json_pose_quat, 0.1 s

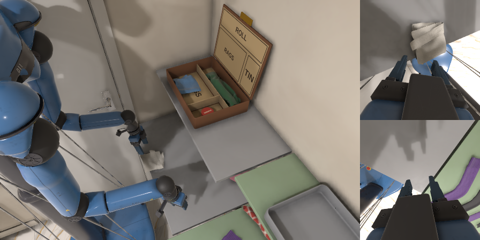R 405 -238 113, 21 0 -98, 69 -71 15, 46. L 336 147 87, 13 -18 -97, -53 -84 8, 65. Base. Camera 303 -669 1196, 20 63 -75, 93 -36 -5
{"right": {"position": [0.405, -0.238, 0.113], "rotation": [0.040, 0.918, 0.381, 0.097], "gripper": 0.046}, "left": {"position": [0.336, 0.147, 0.087], "rotation": [0.070, 0.956, -0.271, 0.090], "gripper": 0.065}, "base": [0.000, 0.000, 0.000]}

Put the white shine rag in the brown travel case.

{"left": {"position": [0.328, 0.141, 0.090], "rotation": [0.036, 0.935, -0.334, 0.110], "gripper": 0.068}}
